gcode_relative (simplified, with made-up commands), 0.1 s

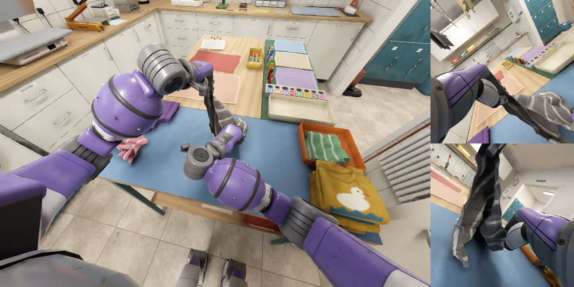R 469 16 73, 50 -29 -82, 73 -38 58, 0, tips 16 43 124, 17 54 126, 5 49 126, -13 47 122. L 534 129 217, 35 -7 -93, -92 18 -36, 0, tips 15 -40 125, 22 -53 127, 4 -51 125, -13 -47 122. Base. Camera 120 16 501, 58 13 -80, 21 -98 0

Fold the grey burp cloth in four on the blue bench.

T1 G91 G1 X2.7 Y-5.1 Z8.5 A0.3 B0.5 C1.8 S0.0
T2 G91 G1 X2.1 Y-1.0 Z2.9 A0.1 B-0.3 C0.0 S0.0
